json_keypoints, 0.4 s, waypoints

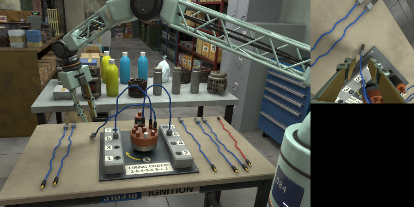R 792 -620 146, -24 1 -97, -76 -62 18, 44. Base. Camera 675 586 655, -17 -92 -35, -99 17 3
{"arm": {"points": [820.4, -621.4, 262.7, 816.1, -599.8, 140.5, 767.0, -639.5, 152.1]}, "base": [0.0, 0.0, 0.000]}

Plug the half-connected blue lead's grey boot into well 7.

{"arm": {"points": [819.0, -623.4, 238.9, 815.3, -603.6, 116.4, 766.5, -643.6, 128.2]}, "base": [0.5, -0.1, 0.000]}
